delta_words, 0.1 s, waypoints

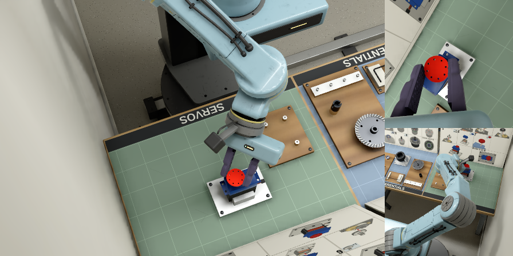R 35 861 307, -28 73 -62, -89 5 46, 32. Camera 965, -3 91 42, 100 4 0

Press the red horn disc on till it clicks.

R right 0 tipaway 1 tipleft 1 close 32
